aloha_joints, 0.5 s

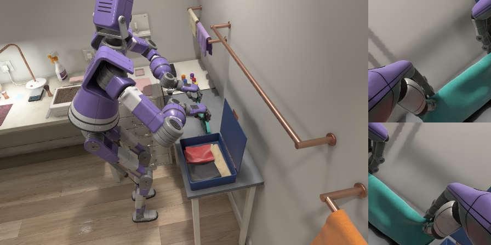R joints 71 43 -97 119 -16 -70 94, 455 -71 830, 37 6 -93, 92 14 37, 0, tips 15 38 124, 21 53 126, 4 53 126, -12 55 121. L joints 65 48 -90 120 -17 -65 91, 455 100 830, 37 -6 -93, -92 14 -37, 0, tips 15 -40 124, 21 -54 125, 4 -51 125, -13 -47 122. Torso joints 459. Base. Camera 217 -1143 1757, 9 75 -65, 98 -17 -6
[1.142, 0.846, -1.570, 2.101, -0.302, -1.129, 1.586, 0.00, 0.015, -0.040, 0.124, 0.021, -0.054, 0.125, 0.004, -0.051, 0.125, -0.013, -0.047, 0.122, 1.244, 0.748, -1.693, 2.082, -0.281, -1.230, 1.645, 0.00, 0.015, 0.038, 0.124, 0.021, 0.053, 0.126, 0.004, 0.053, 0.126, -0.012, 0.055, 0.121, 0.459, 0.000, 0.000, 0.000]

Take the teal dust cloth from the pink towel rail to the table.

[1.014, 0.851, -1.597, 2.097, -0.547, -1.151, 1.689, 0.00, 0.015, -0.046, 0.122, 0.021, -0.049, 0.123, 0.004, -0.050, 0.124, -0.013, -0.047, 0.122, 1.144, 0.743, -1.756, 2.073, -0.513, -1.277, 1.745, 0.00, 0.016, 0.047, 0.121, 0.020, 0.048, 0.124, 0.004, 0.050, 0.125, -0.012, 0.056, 0.121, 0.459, 0.000, 0.000, 0.000]
